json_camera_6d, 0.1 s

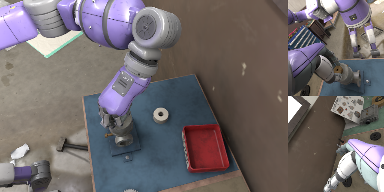R 15 245 248, 74 -35 58, 50 86 -12, 96, tips 15 -12 123, 21 106 124, 4 106 125, -13 107 122. L -59 43 543, 0 55 84, 67 -62 41, 21, tips 15 -26 124, 24 -63 126, 6 -63 126, -10 -40 66. Camera 611, 1 -55 -84
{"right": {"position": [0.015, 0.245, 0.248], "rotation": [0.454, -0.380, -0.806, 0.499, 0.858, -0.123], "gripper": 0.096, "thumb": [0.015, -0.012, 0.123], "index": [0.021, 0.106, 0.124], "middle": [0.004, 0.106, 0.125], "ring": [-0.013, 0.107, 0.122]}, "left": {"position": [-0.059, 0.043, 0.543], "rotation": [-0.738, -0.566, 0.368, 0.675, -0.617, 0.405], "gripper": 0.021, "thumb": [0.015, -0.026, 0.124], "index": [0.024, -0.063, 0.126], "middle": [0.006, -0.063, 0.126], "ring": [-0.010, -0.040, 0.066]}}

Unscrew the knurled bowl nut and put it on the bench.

{"right": {"position": [0.015, 0.245, 0.248], "rotation": [0.455, -0.380, -0.806, 0.499, 0.858, -0.123], "gripper": 0.096, "thumb": [0.015, -0.012, 0.123], "index": [0.021, 0.106, 0.124], "middle": [0.004, 0.106, 0.125], "ring": [-0.013, 0.107, 0.122]}, "left": {"position": [-0.058, 0.043, 0.543], "rotation": [-0.917, -0.335, 0.216, 0.398, -0.768, 0.502], "gripper": 0.006, "thumb": [0.016, -0.040, 0.121], "index": [0.023, -0.057, 0.124], "middle": [0.006, -0.057, 0.123], "ring": [-0.010, -0.040, 0.063]}}
